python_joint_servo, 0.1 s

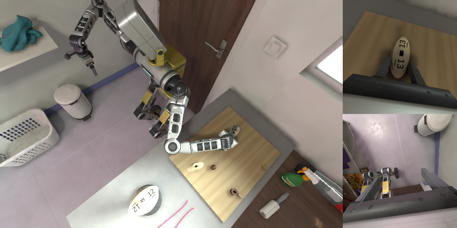R joints -11 112 19 124 -68 84 -142, 327 -332 962, 0 0 -100, 0 -100 0, 110. L joints 63 33 110 111 85 57 41, -118 573 829, -71 0 -71, 0 100 0, 47. Torso joints 327. Base. Camera 477 542 1827, -35 -30 -89, -75 66 8
right.servo_j([-0.186, 1.958, 0.328, 2.160, -1.183, 1.462, -2.473])
right.gripper.move(0.110)
left.servo_j([1.098, 0.577, 1.925, 1.929, 1.485, 0.994, 0.713])
left.gripper.move(0.047)
torso.move(0.327)
base.move(0.000, 0.000, 0.000)

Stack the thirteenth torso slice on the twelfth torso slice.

left.servo_j([1.056, 0.711, 2.000, 1.896, 1.554, 0.933, 0.589])
left.gripper.move(0.045)
